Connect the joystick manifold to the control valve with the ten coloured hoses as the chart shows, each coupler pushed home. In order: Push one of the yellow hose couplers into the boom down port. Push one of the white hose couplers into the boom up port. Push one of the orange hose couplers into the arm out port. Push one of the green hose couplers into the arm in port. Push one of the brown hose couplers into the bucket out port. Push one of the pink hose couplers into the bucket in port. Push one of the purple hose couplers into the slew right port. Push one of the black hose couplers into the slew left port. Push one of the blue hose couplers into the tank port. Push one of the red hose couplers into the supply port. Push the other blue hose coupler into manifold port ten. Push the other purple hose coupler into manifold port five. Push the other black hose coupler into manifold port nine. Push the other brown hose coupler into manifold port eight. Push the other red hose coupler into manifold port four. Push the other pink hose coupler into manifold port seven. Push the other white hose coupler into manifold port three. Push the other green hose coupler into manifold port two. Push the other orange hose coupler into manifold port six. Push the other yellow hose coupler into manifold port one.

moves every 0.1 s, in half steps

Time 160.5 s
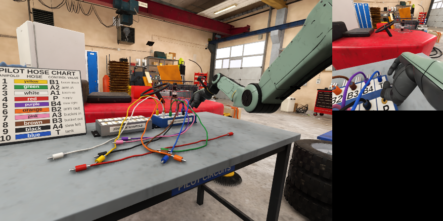C510 R534542505444583502500498600012t522535629i523578631m508552589r487548580e579515390

R561488433512484462500
R557500424514480455500
R558508417514478451500
R561510409514476446500
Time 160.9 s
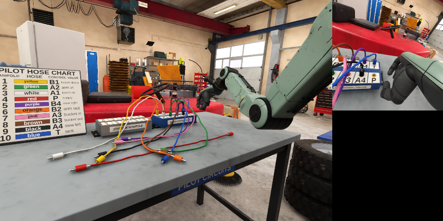C510 R549542489472596507485488598012t522535629i523578631m508552589r487548580e581526378

R564512404515474444500
R565514401517474443500
R567516400516474441500
R568516398516476441500
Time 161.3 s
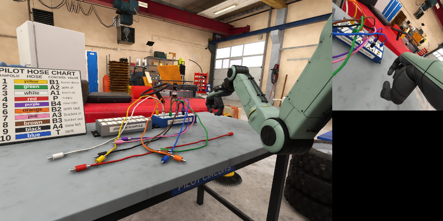C510 R565544468512597520461486591012t522535629i523578631m508552589r487548580e582538358

R565516403515476444500
R560516412514478446500
R550514429512484456500
R535512450507488471500
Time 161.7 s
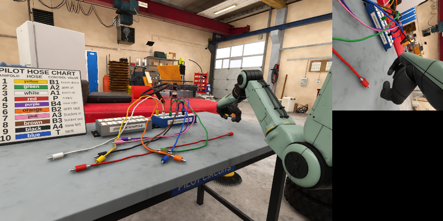C510 R580547449543583536444493582012t522535629i523578631m508552589r487548580e584546335

R519508473504494483500
R507504491501498491500
hold
R500500500
